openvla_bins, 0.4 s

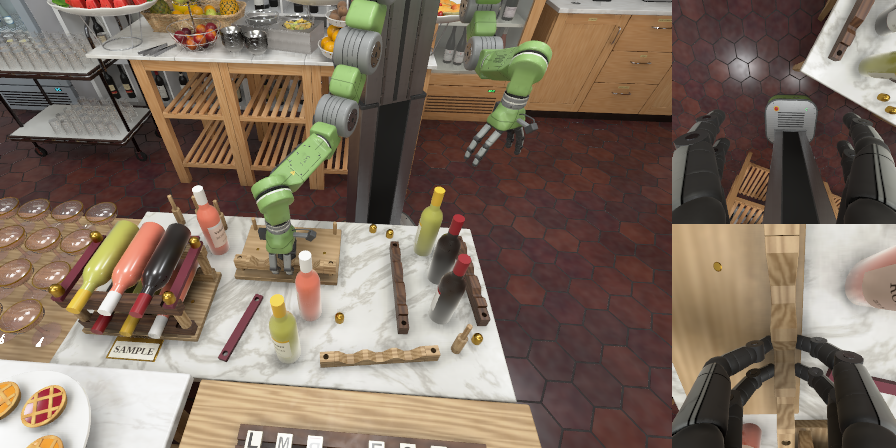R -138 108 932, 0 69 73, -7 72 -69, 17, tips 18 -16 146, 18 17 146, -18 17 145, -18 -16 145. L 454 -206 982, 0 69 73, -93 27 -26, 126, tips 18 74 147, 18 -74 147, -18 -74 147, -18 74 147. Base. Camera 809, 0 -69 -73

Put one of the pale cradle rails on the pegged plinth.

128 137 137 128 128 128 4 128 128 128 128 128 128 128 128 128 128 128 128 128 128 128 128 128 128 255 128 128 128 128 128 128 128 128 128 128 128 128 128 128 128
